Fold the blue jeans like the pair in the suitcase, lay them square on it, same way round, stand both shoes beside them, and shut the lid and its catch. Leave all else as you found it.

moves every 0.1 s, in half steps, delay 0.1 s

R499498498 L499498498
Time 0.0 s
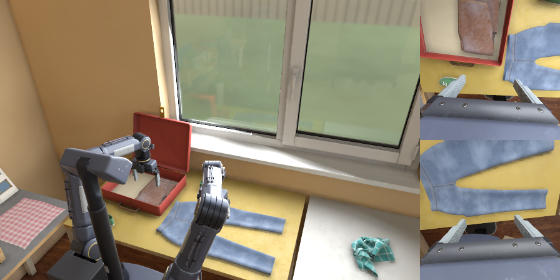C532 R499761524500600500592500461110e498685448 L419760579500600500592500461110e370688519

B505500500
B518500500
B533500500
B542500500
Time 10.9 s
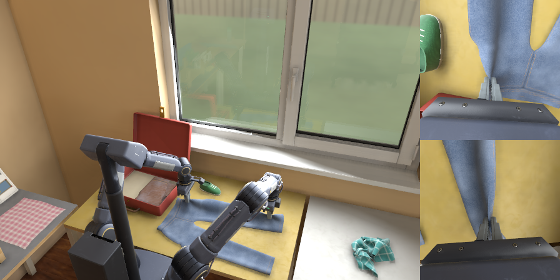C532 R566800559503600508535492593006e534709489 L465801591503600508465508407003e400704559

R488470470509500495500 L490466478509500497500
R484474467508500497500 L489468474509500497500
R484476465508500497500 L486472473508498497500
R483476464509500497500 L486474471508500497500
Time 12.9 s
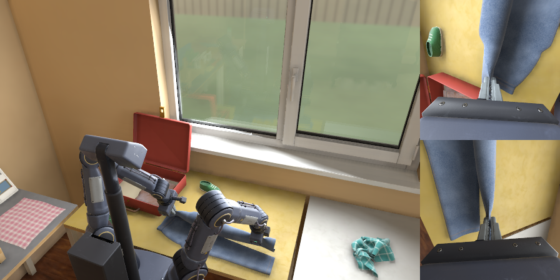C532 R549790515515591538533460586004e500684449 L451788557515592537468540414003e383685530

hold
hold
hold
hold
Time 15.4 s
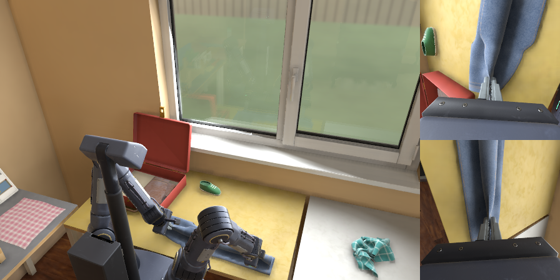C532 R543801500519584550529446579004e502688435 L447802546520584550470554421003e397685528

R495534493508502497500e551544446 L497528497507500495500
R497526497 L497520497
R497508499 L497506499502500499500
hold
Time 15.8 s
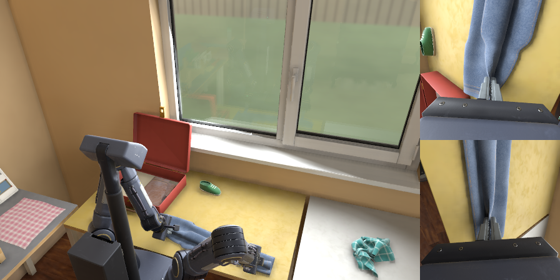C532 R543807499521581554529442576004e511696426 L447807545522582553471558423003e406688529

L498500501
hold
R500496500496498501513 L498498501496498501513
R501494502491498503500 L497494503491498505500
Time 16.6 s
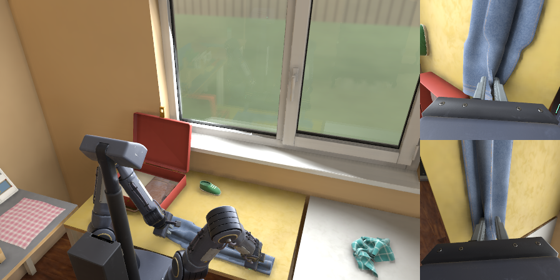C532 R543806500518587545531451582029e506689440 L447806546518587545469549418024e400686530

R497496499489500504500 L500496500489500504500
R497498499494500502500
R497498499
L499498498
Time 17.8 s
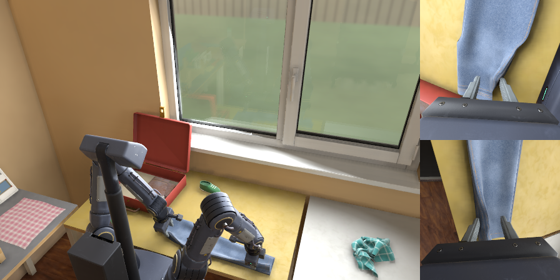C532 R542805497510596527534471590047e503685449 L446805543511596527467529410045e392687534

R486494471478500510500 L491488480475500509500
R487482475479500507500 L492474484477500508500
R491468482481500507500 L493464487481500507500
R499450496485500505500 L497454497485500505500
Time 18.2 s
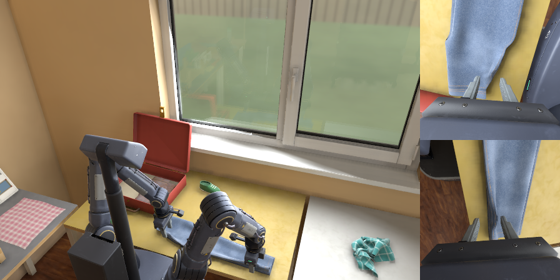C532 R539804491504599509535490593047e503686448 L444801539504600509465510407044e386688538

R504438511487500505500 L502448506489500504500
R506436523 L503448509493500505500
R507444527 L503456514
R504466518 L501472510
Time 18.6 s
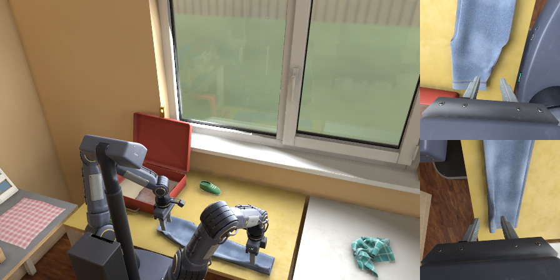C532 R540792493501600500535500594047e504688440 L444791540500600500465500406044e380687536

R500490506
hold
hold
hold
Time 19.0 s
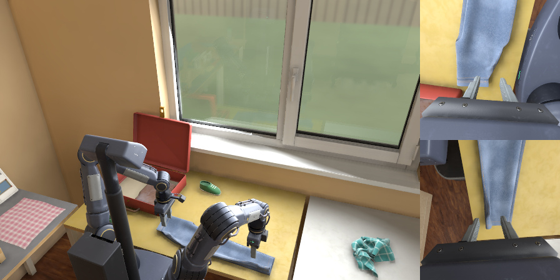C532 R541788495500600500535500594047e504688439 L445787541500600500465500406044e379687535

hold
R504502499500514500500 L495500504499488498500
R508504499501528502500 L493502511499474498503
R509506501501534502500 L492502513500468500500
R510506499498532501500 L493500511500468500500
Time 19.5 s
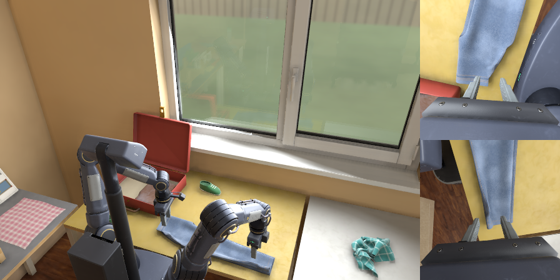C532 R542788495499600500547500588047e504687442 L444788543500600500477500403044e378687535

R510506499498532501500 L491500512497468499500
R508506499500532500500 L492502513497470499500
R508506499500532500500 L492502513500470500500
R511506500501532502500 L493500511500470500500
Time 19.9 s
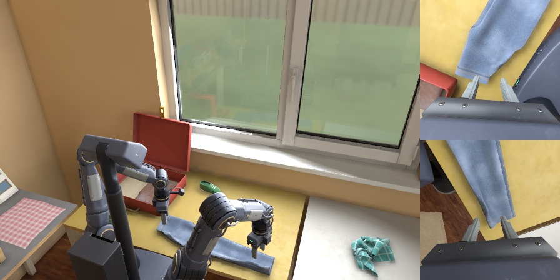C532 R545790495499600499567501574047e503686447 L443788545501600498500498400047e378687535

R511506500501532502500 L493500511499468498500
R510504499500532500500 L492502513499470498500
R508504499500532500500 L491502512500470500500
R508506499500532500500 L491500512500470500500
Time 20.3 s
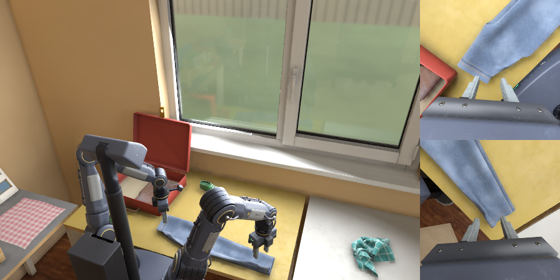C532 R547792496498600500584502555047e503685453 L441789548502600498524498403047e377687534

R510506499500532500500 L493500511500470500500
R510506499500532500500 L492500513497468499503
R510506499498532501500 L491502512497470499500
R508506499499532503500 L491502512500470500500
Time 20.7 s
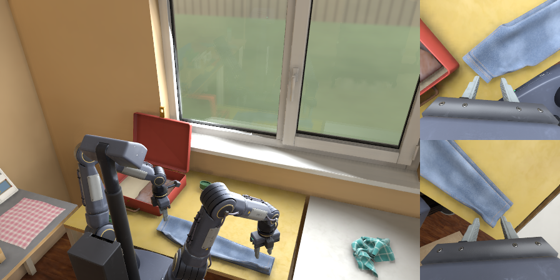C532 R550793496497600500594502533047e503684458 L440789551502600497546497411047e377686534

R508506499501532502500 L493502511500468500500
R511506500500532500503 L493500511500468500500
R511506500500532500500 L491500512500470500500
R510506499500532500500 L492502513499470498500
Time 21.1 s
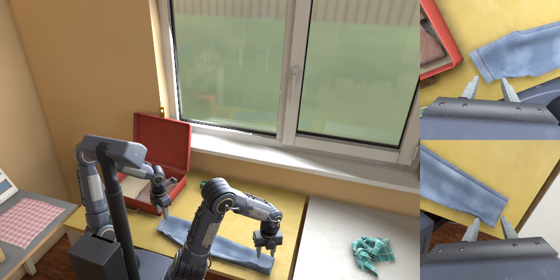C532 R552795496496600500600504509047e504684464 L439790554503600498566497425050e377686533

R508506497500532500500 L491502512497470499500
R508504499501532502500 L491500512498470501500
R511504500501532502500 L492500513500468500500
R511506500500532500500 L494502513500468500500
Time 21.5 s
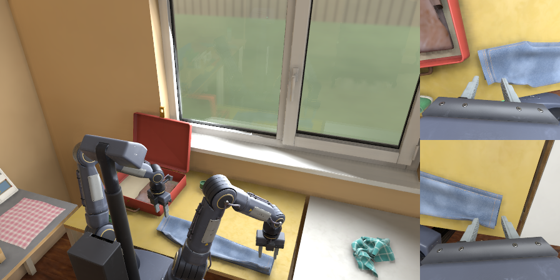C532 R555796496495600501599505484050e505685469 L437790557504600498581496442050e376686533

R510506499500532500500 L493502511499470498500
R508508499500530500500 L493502511499472498500
R504520499500518500500 L494500506500482500500
R502532499
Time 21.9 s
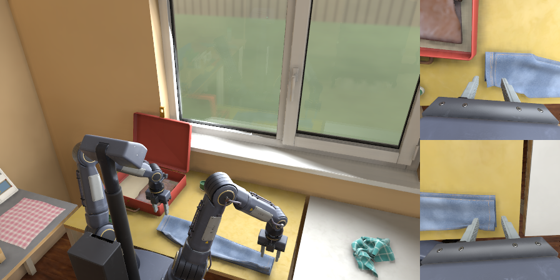C532 R557799496496600502593505462050e506686474 L436791560505600498592495461050e376686533

R499538498
R497538499
R497530499500500500500
R497522499
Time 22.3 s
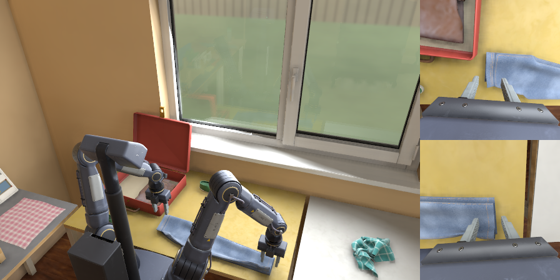C532 R557807496495600502592505462050e510689480 L436791560505600498592495462050e376686533

R497516499
R500510500
R500508500
R499504498
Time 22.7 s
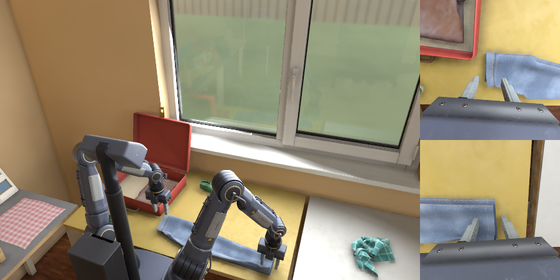C532 R557811496495600502592505461050e512691483 L436791560505600498592495462050e376686533

hold
hold
R498502501501500502500
R498504501502500506494
hold
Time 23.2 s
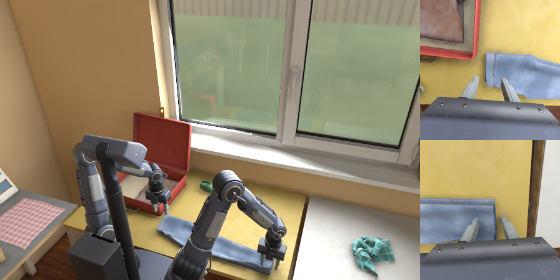C532 R557811496494600502592506462050e513691483 L436791560505600498592495462050e376686533

R496502499501500502488
R494502500501500502500
R492502501501500504482
R492502501
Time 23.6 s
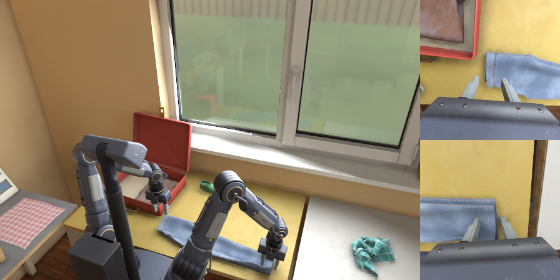C532 R556811496491600503592509462039e514691483 L436791560505600498592495462050e376686533

R494502500503500501493
R492502501503500503500
R492504501502500506493
R492502501503500508500
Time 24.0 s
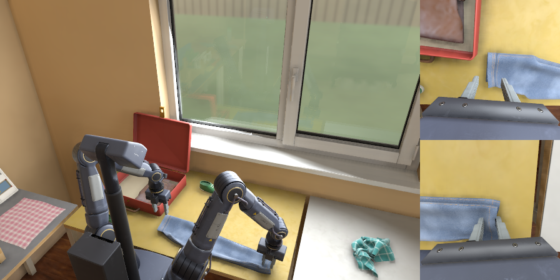C532 R555811497489599505592512462026e514691482 L436791560505600498592495462050e376686533

R492502501503500508493
R492502501502500506500
R490502501501500502493
R489502504501500502493
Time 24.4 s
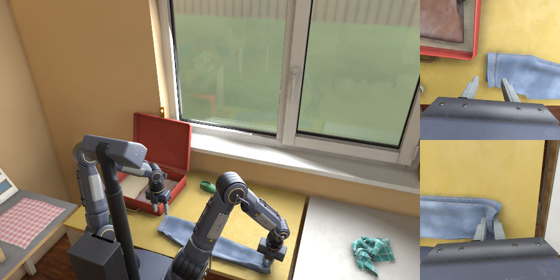C532 R554811497484598507591517462014e516692482 L436791560505600498592495462050e376686533

R489502504501500502495
R490504501500500500495
R492504501500500500495
hold
